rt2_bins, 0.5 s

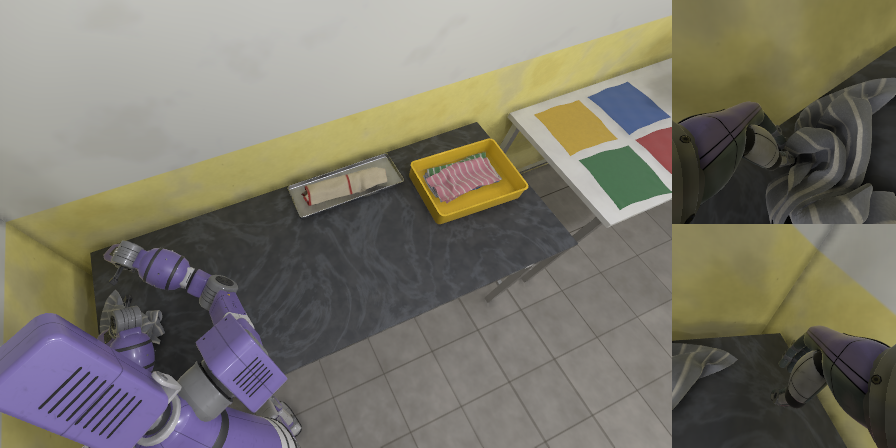R 659 -76 126, 6 2 -100, 95 30 7, 36, tips 15 21 124, 21 72 125, 4 72 125, -12 73 122. L 485 84 34, 0 0 -100, -38 -92 0, 0, tips 15 -38 125, 22 -51 126, 4 -49 127, -13 -47 122. Base. Camera -206 -244 1308, 34 -35 -87, -71 -71 0

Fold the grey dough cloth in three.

0 130 139 123 127 130 128 158 128 128 128 128 128 128 128 128 128 128 128 128 129 135 147 128 128 99 255 128 128 128 128 128 128 128 128 128 128 128 128 128 128 128
